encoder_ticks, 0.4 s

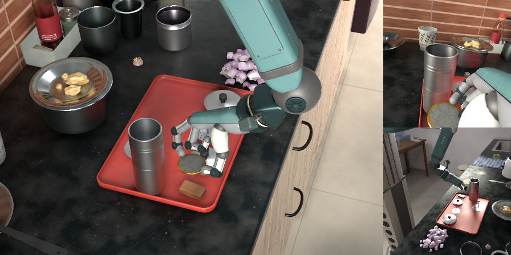R joints -6 92 114 -75 47, 435 76 75, 28 47 -84, 87 -49 1, 28, tips 17 18 107, 16 77 108, 6 44 65. Torso joints 980. Camera 208 792 894, 21 -69 -69, -96 -27 -3
1977,3094,3349,1198,2584,28,17,18,107,16,77,108,6,44,65,980

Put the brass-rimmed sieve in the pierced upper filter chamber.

1978,2915,3506,1219,2584,13,16,21,106,16,72,107,6,45,64,980
